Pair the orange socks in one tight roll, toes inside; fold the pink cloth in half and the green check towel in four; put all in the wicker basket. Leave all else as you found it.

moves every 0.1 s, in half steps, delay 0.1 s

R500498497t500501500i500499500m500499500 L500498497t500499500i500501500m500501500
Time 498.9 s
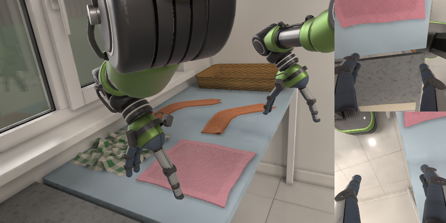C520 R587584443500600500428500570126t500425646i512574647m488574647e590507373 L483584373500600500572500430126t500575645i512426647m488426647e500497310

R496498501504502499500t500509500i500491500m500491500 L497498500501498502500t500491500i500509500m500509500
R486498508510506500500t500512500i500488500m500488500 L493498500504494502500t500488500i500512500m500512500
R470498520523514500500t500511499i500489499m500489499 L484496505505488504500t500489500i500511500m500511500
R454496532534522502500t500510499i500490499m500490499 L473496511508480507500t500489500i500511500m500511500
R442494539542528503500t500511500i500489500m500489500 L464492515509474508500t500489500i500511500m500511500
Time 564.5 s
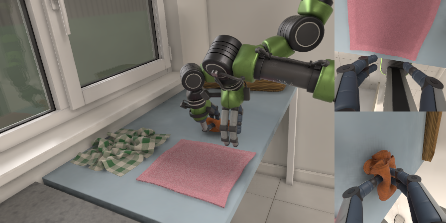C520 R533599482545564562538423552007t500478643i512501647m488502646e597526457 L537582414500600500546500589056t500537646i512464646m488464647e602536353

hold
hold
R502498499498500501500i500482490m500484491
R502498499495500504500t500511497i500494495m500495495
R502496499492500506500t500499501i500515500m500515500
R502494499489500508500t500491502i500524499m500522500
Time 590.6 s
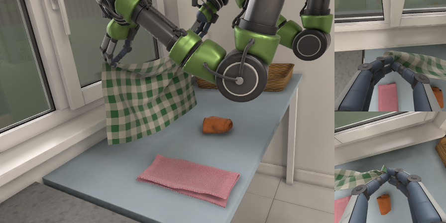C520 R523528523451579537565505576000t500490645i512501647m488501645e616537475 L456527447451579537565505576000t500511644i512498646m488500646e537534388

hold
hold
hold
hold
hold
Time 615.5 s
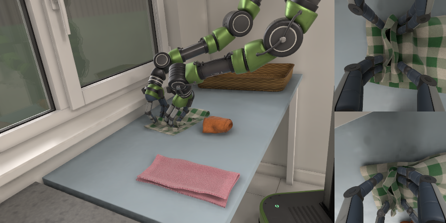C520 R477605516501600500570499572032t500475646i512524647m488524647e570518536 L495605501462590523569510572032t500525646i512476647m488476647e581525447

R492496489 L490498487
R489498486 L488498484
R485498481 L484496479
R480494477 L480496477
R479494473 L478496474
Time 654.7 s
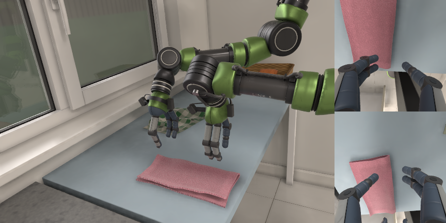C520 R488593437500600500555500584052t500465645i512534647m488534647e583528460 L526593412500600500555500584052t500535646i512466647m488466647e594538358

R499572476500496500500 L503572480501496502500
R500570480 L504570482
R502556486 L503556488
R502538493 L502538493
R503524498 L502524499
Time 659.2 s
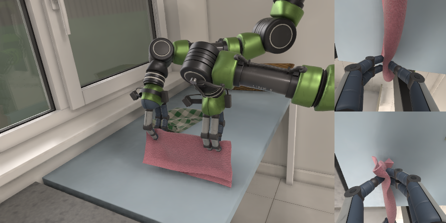C520 R484579435499600500546500589002t500481643i512499645m488500645e578525459 L524579412499600500546500589007t500502644i512478646m488478646e593538358

R510434588502486499500 L517434608502488499500
R508446597502488499500 L520444618502488499500
R508452602502488499500 L520452625502488499500
R508454602500488500500 L520454625500488500500
R508456600500488500500 L521456623500488500500
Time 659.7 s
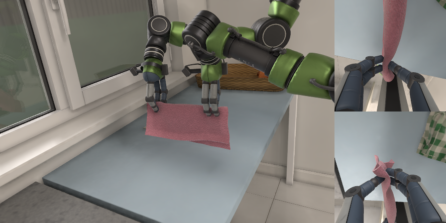C520 R485566456500600500537500593001t500481643i512499645m488500645e577525467 L528567437500600499537501593007t500502644i512478646m488478646e583537367

R508458592500490500500 L519458614503490500500
R507466572502492499500 L516466591503492500500
R506476551500494497500 L511476564503494500500
R502486526 L508486534
hold
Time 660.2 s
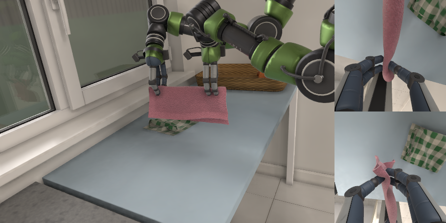C520 R486560471500600500531500595001t500481643i512499645m488500645e575523473 L530560456500600500532500595007t500502644i512478646m488478646e576535377

R503498500
hold
hold
hold
hold
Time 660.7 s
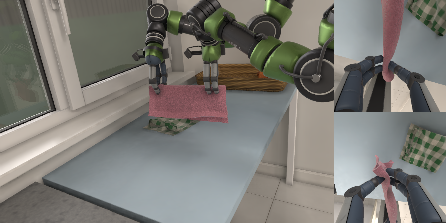C520 R486560471500600500531500595001t500481643i512499645m488500645e575523473 L531560456500600500531500595007t500502644i512478646m488478646e576535377

hold
hold
B499498500
B498492498
B497484496
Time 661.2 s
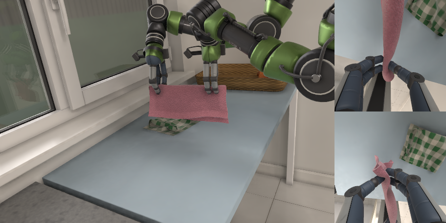C520 R487560472501600500531500595001t500481643i512499645m488500645e576523474 L531560457500600501532500595007t500502644i512478646m488478646e577535378

B496477494
B494470493
B492462491
B491456489
B490451488
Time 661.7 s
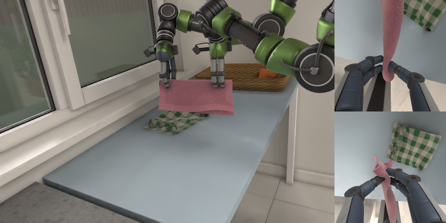C520 R498560492501600500534500594001t500481643i512499645m488500645e587523491 L542560476500600500535500594007t500502644i512478646m488478646e585535395

B489446486
B488441485
B487437484
B486435484
Ri500488494 B486433484
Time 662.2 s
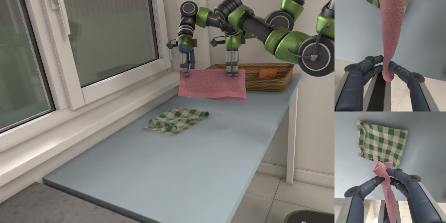C520 R520560527501600500539500592001t500481643i512499645m488500645e609523521 L563560509500600500540500592007t500502644i512478646m488478646e601535426

L503498500 B486432483
Rt500514495 B486431483
B486432483
B486434484
B487437484
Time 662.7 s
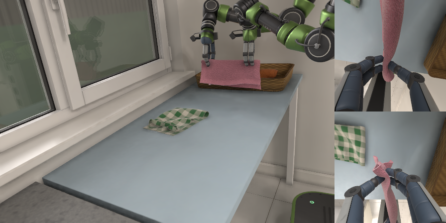C520 R547560566500600500545500589001t500481643i512498645m488500645e635523554 L589560545500600500545500589007t500502644i512478646m488478646e622535459

B487440485
R499498496 B488444486
B489448487
B491454488
B492460490
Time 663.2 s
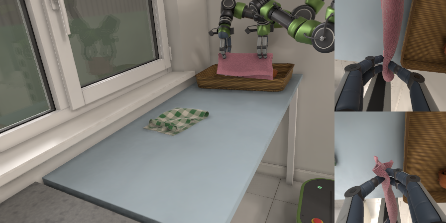C520 R571560596500600500550500587001t500481643i512498645m488500645e658523580 L611560573500600500550500587007t500502644i512478646m488478646e640535485

B494467492
B495474494
B496482495
B498489497
hold
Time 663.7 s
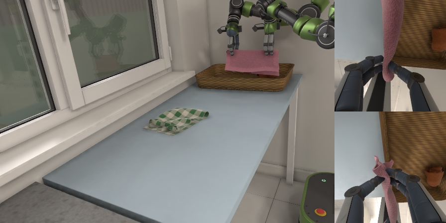C520 R582560608500600500552500586001t500481643i512498645m488500645e668523590 L621560584500600500552500586007t500502644i512478646m488478646e648535496

hold
hold
hold
hold
hold
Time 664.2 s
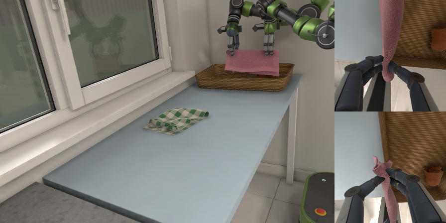C520 R581560608501600500551500586001t500481643i512498645m488500645e668523590 L621560584500600500552500586007t500502644i512478646m488478646e648535496

hold
hold
hold
hold
hold
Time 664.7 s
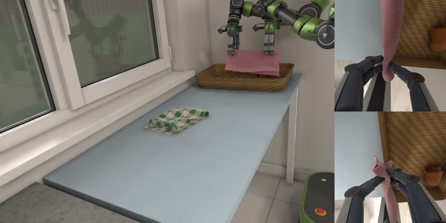C520 R581560608501600500551500586001t500481643i512498645m488500645e668523590 L621560584500600500552500586007t500502644i512478646m488478646e648535497

hold
hold
hold
R503510500 L503512500
R507526502 L506528501
R510552507500502500500 L508552504
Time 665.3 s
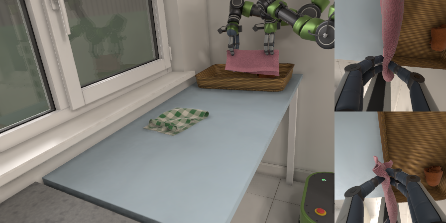C520 R581561608500600500551500586001t500481643i512498645m488500645e669523590 L621561584500600500552500586007t500502644i512478646m488478646e648535496

R513572510 L512572506500502500500
R513584510501502502500 L514586509
R514586512 L513588510
R515580516 L515582516
R517572522 L517574522
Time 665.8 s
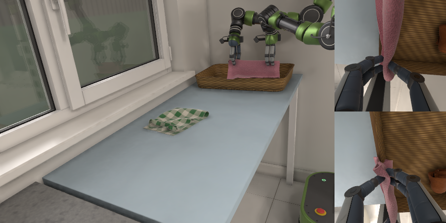C520 R584577611500600500552500585001t500481643i512498645m488500645e672525590 L623577586500600500553500585007t500502644i512478646m488478646e650536494

R523564533 L523564533
R527556542 L527556542
R533550550 L533548550
R535542556 L537542555
R537534558 L538532556
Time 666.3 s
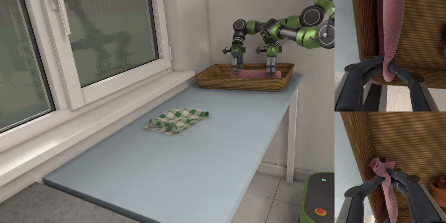C520 R589591619500600500552500585001t500481643i512498645m488500645e674525593 L629591595500600500553500585007t500502644i512478646m488478646e650534500

R537524558 L538526556
R534520552 L534522552
R530522545 L530522545
R525528536 L524528535
R519532528 L518532527
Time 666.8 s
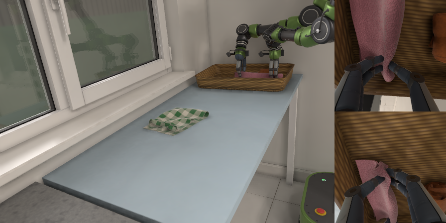C520 R597597631500600500552500585001t500481643i512498645m488500645e676524598 L636597607500600500553500585007t500502644i512478646m488478646e649531510

R513528517 L515528519
R508520511 L511520511
L506510505
R503502500
hold
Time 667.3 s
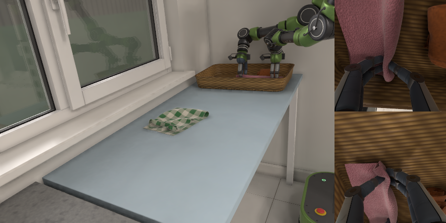C520 R599602635500600500552500585001t500481643i512498645m488500645e675524600 L639602611500600500552500585007t500502644i512478646m488478646e649530513

hold
hold
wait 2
R499498496 L499498496
hold
hold
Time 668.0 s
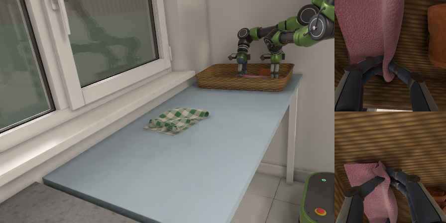C520 R599602635500600500552500585001t500481643i512498645m488500645e675524600 L638602611500600500553500585007t500502644i512478646m488478646e649530513

hold
hold
Rt500509497i500498497m500498497 Lt500494495i500509497m500509497
R502496499t500498501i500516501m500515501 L502498499t500512500i500501499m500500499
Rt500491502i500525501m500523501 Lt500525502i500495501m500494501
Rt500488503i500526501m500525501 Lt500524502i500493501m500492501
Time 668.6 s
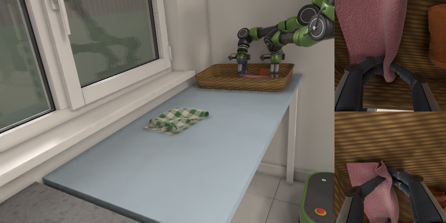C520 R599602635500600500552500585015t500479644i512511646m488512646e675524600 L638602611500600500553500585019t500514644i512478646m488478646e649530513

Lt500517501m500494501
Rt500496500m500508500 Lt500506500i500497500
Rt500499500 Li500499500
hold
R502498499 L502498499
R501498502 L501498502
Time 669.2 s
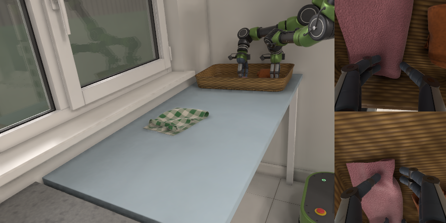C520 R599602635500600500552500585041t500471646i512528646m488528646e676524600 L638602611500600500553500585041t500530646i512472647m488472647e649530513

R502496503 L502498503
R504496505 L504496505
R505496504 L505496504
R505494504 L505494504
R508490507 L508490507
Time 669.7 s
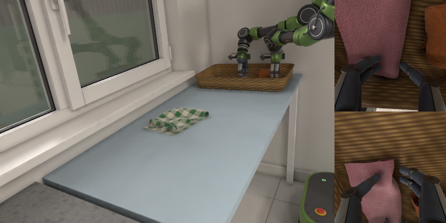C520 R599602636500600500552500585041t500470646i512528646m488528646e676524601 L639602612500600500552500585041t500530646i512472647m488472647e649529514

R510484510 L509484508
R511470511 L508470507
R510454510 L504454502
R506430505 L494430489
R502410499 L485410474
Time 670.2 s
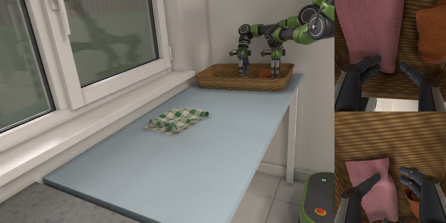C520 R601594639500600500552500585041t500470646i512528646m488528646e678525600 L640594613500600500553500585041t500530646i512472647m488472647e650529514

R498398494 L478398461
R497398492 L477400457
R498416491 L479418463
R499440496 L487440473
R500466497 L492466486
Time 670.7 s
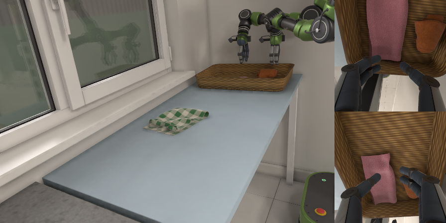C520 R601575638500600500552500585041t500470646i512528646m488528646e678525600 L635575606500600501553500585041t500530646i512472647m488472647e649532508

hold
hold
L500498497
hold
R499498496t500496500i500504500m500505500 L499498496t500504500i500496500m500496500
R494500489500504500500t500494500i500506500m500506500 L488502491500502503500t500505500i500494500m500494500
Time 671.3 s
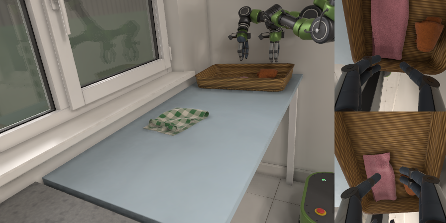C520 R601573638500600500552500585042t500470646i512529646m488529647e678525600 L635573605500600500553500585042t500530646i512471647m488471647e649532508

R487504480500508500500t500495500 L473508485502506506500
R475512464502514499500 L449514473506512511500
R464518450503518498500 L428520462508518514500
R453522432503522498500 L411524452511524517500t500501500
R449526423502526499500 L402526444511528521500
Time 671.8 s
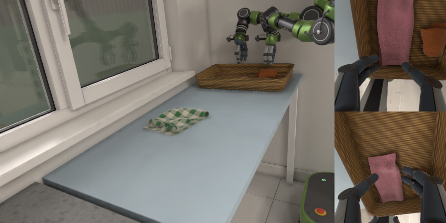C520 R595576631501600501561498579052t500465646i512534646m488534646e677526596 L623577600492600504561501580051t500535646i512466647m488466646e648533503

R446528413500528500500 L398528439513530523500
R448528409500530500500 L400526435514530525500
R448524406500528503500 L409524436514530522500
R453522412498526504500 L418520439514528522500
R464518427498522504500 L438514452512522519500
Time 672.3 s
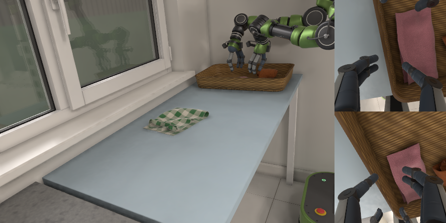C520 R583582612501600501576498565052t500465646i512534646m488534646e675527588 L602582587479596518576505564052t500535646i512466647m488466646e647535493

R477512447498516504500 L458512464508516514500
R487506470 L478506481
L491502492
hold
hold
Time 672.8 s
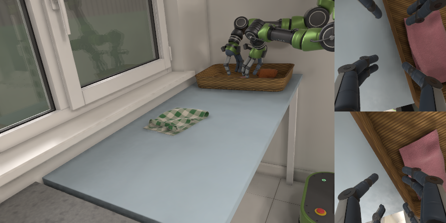C520 R579584605500600500581500559052t500465646i512534646m488534646e675527585 L596584583474594523580507559052t500535646i512466647m488466646e648536490

hold
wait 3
R504498499 L503498500
hold
hold
hold
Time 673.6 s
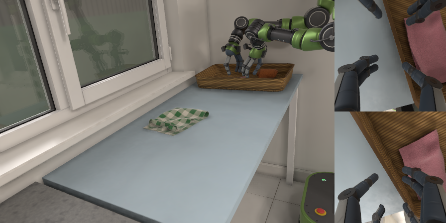C520 R580584605500600500581500559052t500465646i512534646m488534646e675528585 L596584583474594523580507559052t500535646i512466647m488466646e648536490

B501501500
B505505504
B512513510
B521523518
R492502496 B529532524
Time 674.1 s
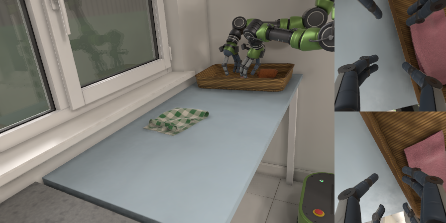C520 R572584600499600499579501561052t500465646i512534646m488534646e666527583 L588584578473594522579508561052t500535646i512466647m488466646e641536487

B535539529
B540544533
B542547536
B543548537
B541546536
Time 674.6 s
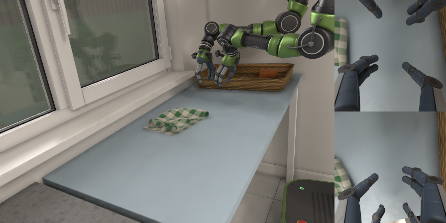C520 R530584572500600500571500571052t500465646i512534646m488534646e628527567 L549584553471594519570507571052t500535646i512466647m488466646e615536469

B539543533
B534538529
B529532524
B521523518
B513514511
